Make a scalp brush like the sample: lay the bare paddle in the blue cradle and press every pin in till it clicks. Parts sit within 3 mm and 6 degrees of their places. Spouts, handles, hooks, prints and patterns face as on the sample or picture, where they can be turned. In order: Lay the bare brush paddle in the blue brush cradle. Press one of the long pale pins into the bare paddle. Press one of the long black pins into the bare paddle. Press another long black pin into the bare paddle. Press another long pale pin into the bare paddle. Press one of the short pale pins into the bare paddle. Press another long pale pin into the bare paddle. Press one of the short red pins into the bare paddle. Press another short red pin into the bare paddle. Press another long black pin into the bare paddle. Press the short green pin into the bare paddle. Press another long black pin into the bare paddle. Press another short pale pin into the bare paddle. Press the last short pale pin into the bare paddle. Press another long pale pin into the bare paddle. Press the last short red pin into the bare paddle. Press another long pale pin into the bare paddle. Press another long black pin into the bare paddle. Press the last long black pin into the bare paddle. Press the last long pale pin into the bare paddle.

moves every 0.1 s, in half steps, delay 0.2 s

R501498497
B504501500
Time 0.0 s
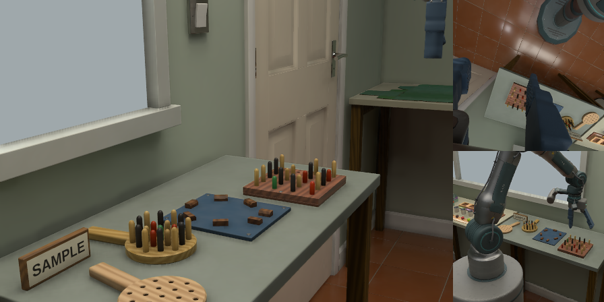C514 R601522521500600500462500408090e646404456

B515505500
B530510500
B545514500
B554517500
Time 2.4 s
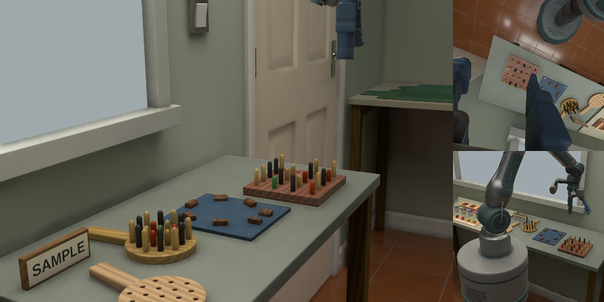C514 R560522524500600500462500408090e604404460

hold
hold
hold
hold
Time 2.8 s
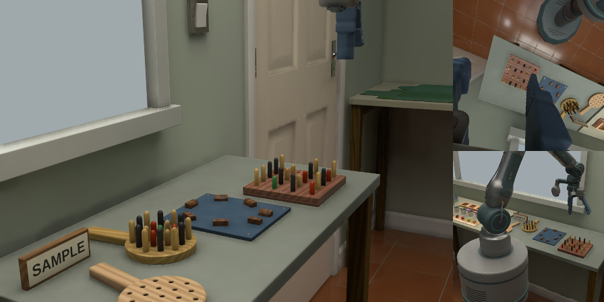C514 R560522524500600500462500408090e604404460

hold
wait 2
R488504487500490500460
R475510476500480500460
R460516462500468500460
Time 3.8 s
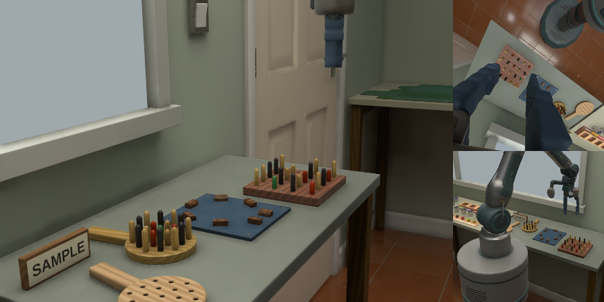C514 R550527516501600500488500401050e599405458

R448522452500458500500
R449522453500458500500
R449520452500458502500
R450520452500458502500
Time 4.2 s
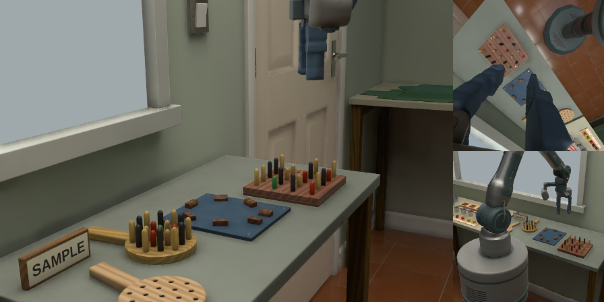C514 R539532507501600500517500401044e593406457

R448520454500460502500
R448520453500460500500
R450520453500458500500
R450522453499458502500
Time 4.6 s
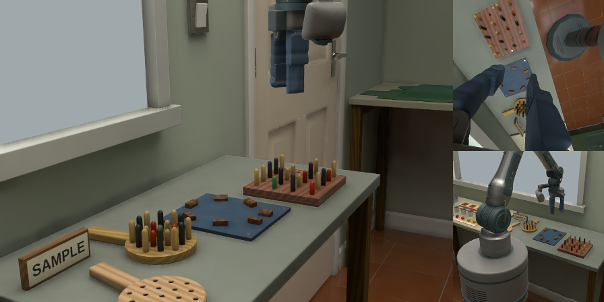C514 R527537497501600500548500412044e586409456

R449522453499458502500
R449522454499458502500
R449520455500458500500
R449520454500460500500
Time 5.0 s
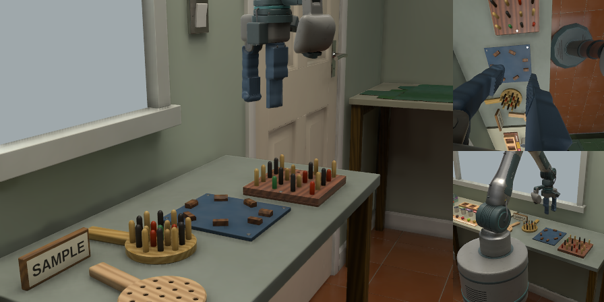C514 R518541489500600500569500427044e579412454

R448520455499460501500
R450522453500458503500
R450522454499458503500
R450522453500458500500
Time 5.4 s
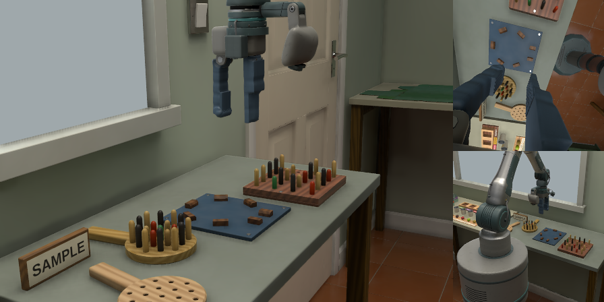C514 R506546479500600500589500453044e571416451

R450520455500460500500
R448520456500458500500
R450520455501458502500
R450522454499458502500
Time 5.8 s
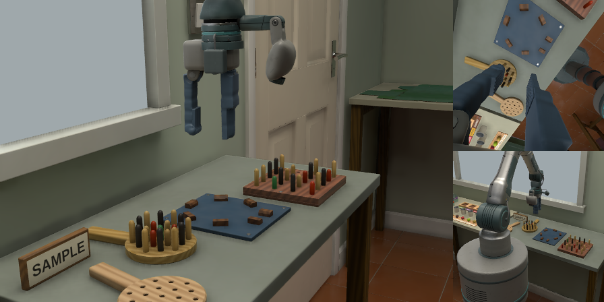C514 R495551471501600500598499481044e563422448

R449522455498458502500
R448522456500458500500
R450520456500460500500
R451520454500460502500
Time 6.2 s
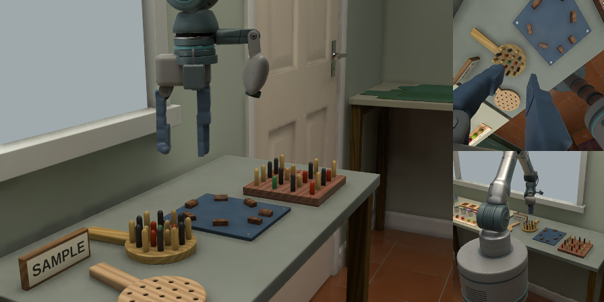C514 R486555463501600500600499507044e555428444

R452520455500458502500
R450522455500458502500
R448522456499458502500
R450522457499460502500
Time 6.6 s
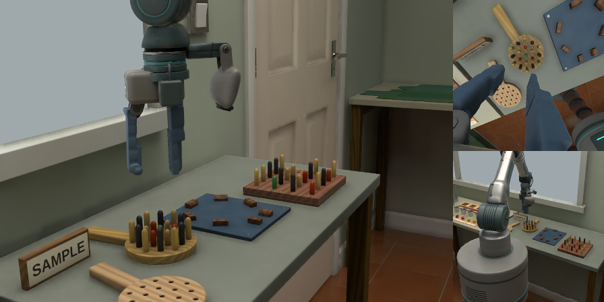C514 R474561453500600500592499538044e548435439

R451520458499458502500
R453520458499458502500
R455524459500460500500
R461536465500466500500
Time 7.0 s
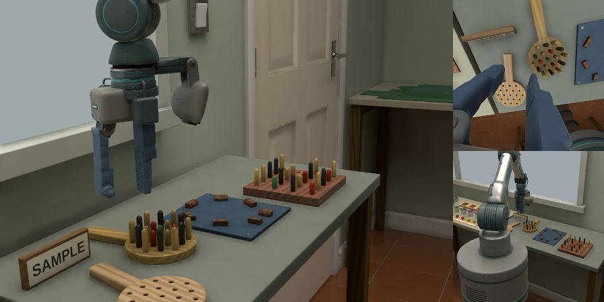C514 R464565444500600500577500563044e542444435

R469548472499474501500
R483556486499486501500
R495554494
R501534499
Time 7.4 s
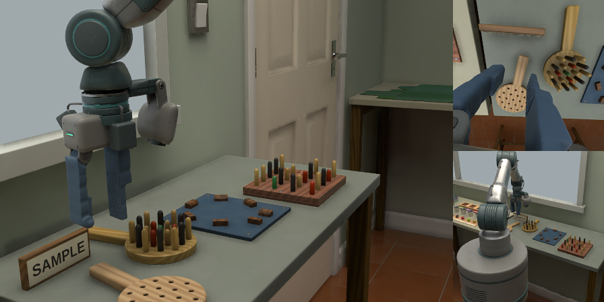C514 R458574439501600500567499574044e536454432

hold
hold
hold
hold
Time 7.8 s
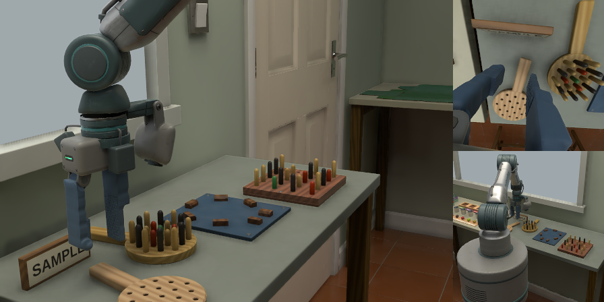C514 R458579439500600500567500575044e534457432

hold
hold
R504494502
R505494503
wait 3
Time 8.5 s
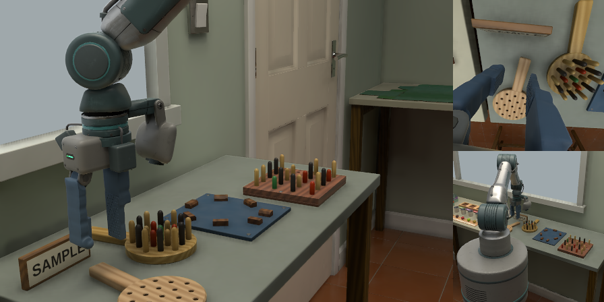C514 R459578439500600500567500574044e535457432

R500516500501500501500
R500534500
R500552500
R501552501
R503548500
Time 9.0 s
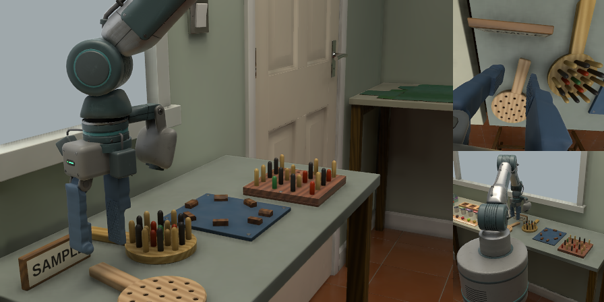C514 R458583439500600501567500574044e533461432

R503536500
R503522500
hold
hold
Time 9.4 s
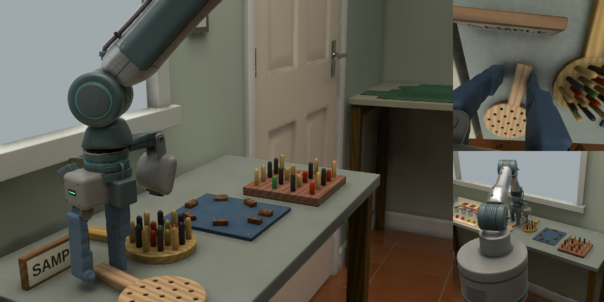C514 R458593439500600501567500574044e531467432

R504496502499500501460
R503496500499500501460
R503496500500500500460
hold
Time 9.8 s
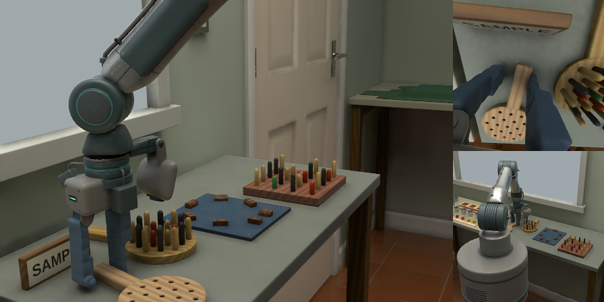C514 R458593439499600500567500574044e531467433

R503498500500500500473
hold
hold
hold
hold
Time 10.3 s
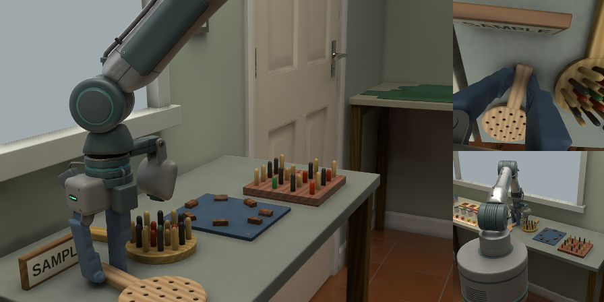C514 R458593439500600500567500574027e531467432

hold
R503470500
R504440502
R507406507
R513400512500504500500
R520422520499518499500
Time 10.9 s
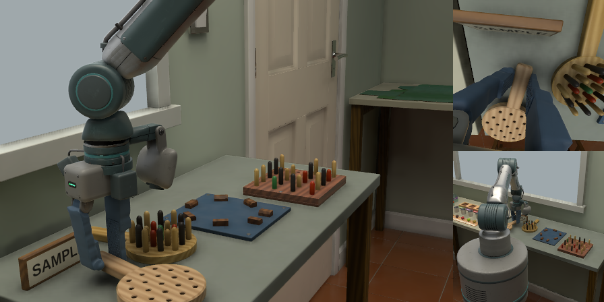C514 R458581440499600501567500574027e534459432

R526456525499532499500
R532484533499540499500
R534492536499542499500
R537494537498540499500
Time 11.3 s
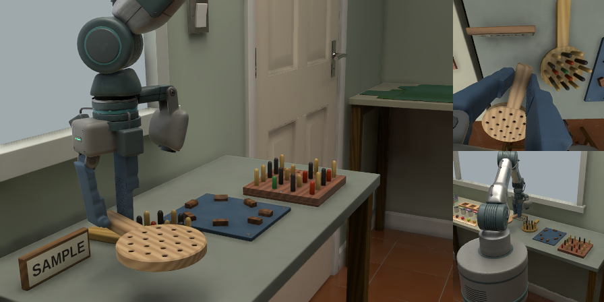C514 R462573444499600501579500561027e538450435

R539496535499540497500
R539496536499540497500
R539496534498540499500
R541496533498540499500
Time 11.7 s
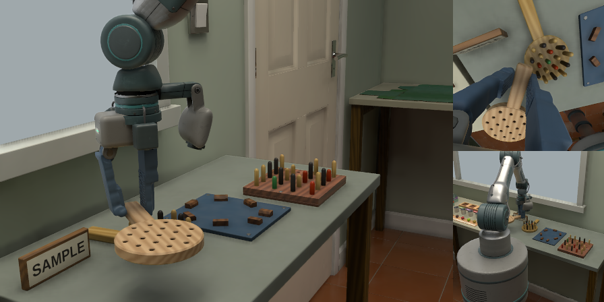C514 R470573451500600500593500536027e541446439

R540496532500540500500
R540498530500540498500
R540498529500540500500
R540496528498540500500
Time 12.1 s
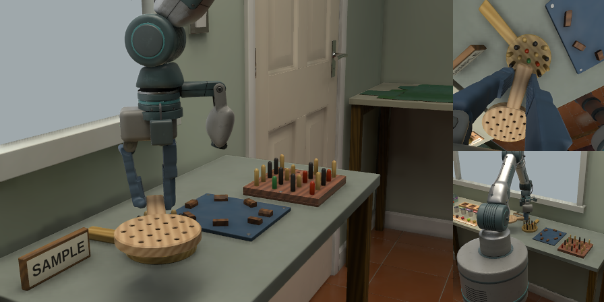C514 R477573457500600500600500508027e544442443

R542496527498540500500
R539496526500540498500
R539496523500542500500
R539496523500542500500
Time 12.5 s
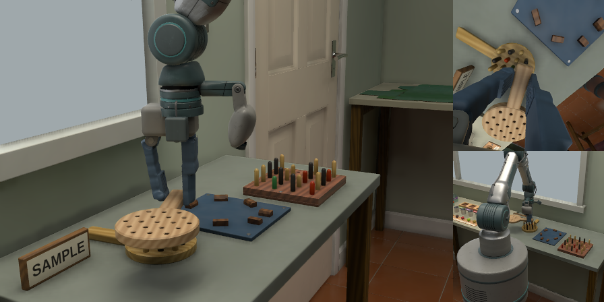C514 R485573463500600500598500480027e547438446

R539496522498540501500
R537496521498540501500
R538498521500540500500
R537496519500540500500
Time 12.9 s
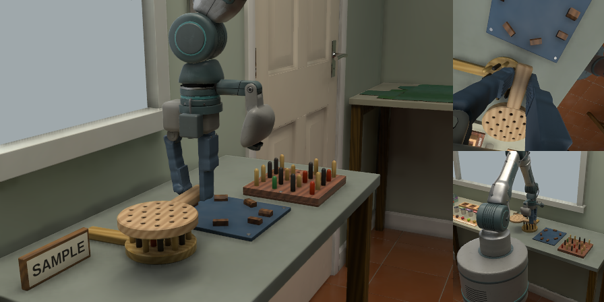C514 R492573467500600500588500453027e550435449

R537496517500540500500
R536496516498540501500
R536498514500540500500
R534496515500540500500
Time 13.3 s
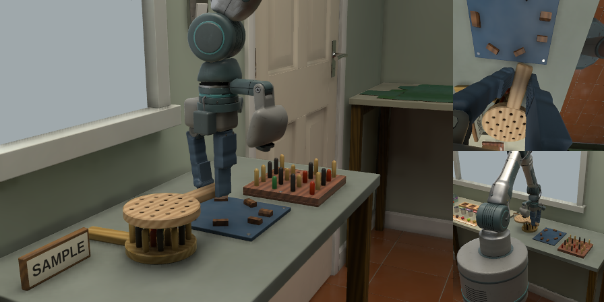C514 R499573471500600500571500430027e553432451

R533496514500540500500
R530496513499540502500
R531498511499540502500
R530498512500540500500
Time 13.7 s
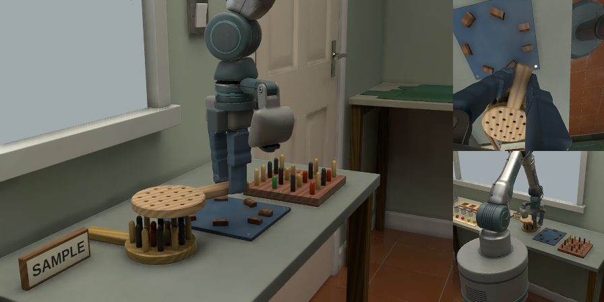C514 R506573474500600500549500413027e556430453

R528496511500540500500
R526496510500540500500
R526496510499540502500
R526498510500540502500
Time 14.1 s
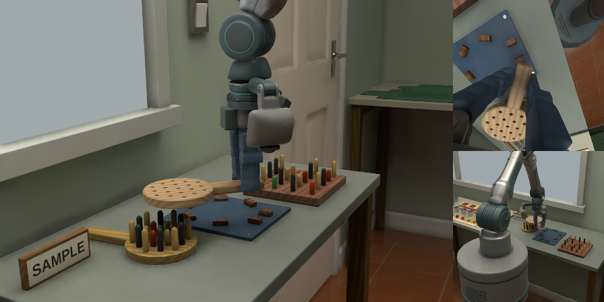C514 R511573476500600500522500403027e558428455

R523496510500540502500
R521498510500540500500
R520496510500540500500
R521496511500540500500
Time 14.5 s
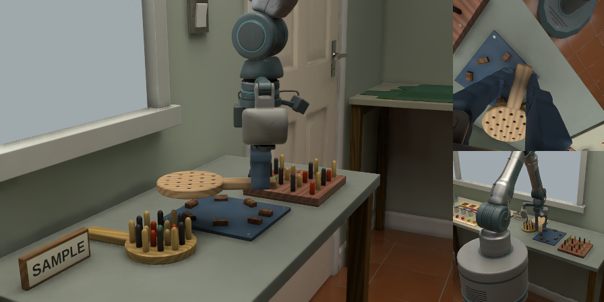C514 R515573478500600500494500400027e560427457

R519496510500542502500
R518502509500540502500
R515508508501538502500
R512528509500530500500
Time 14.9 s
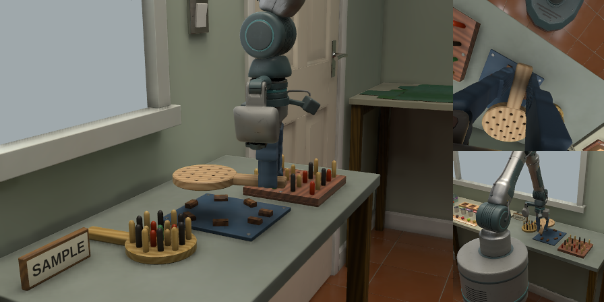C514 R519573480500600500466500406027e562426458

R511546506502522499500
R508558503
R503554501501504502500
R502534499
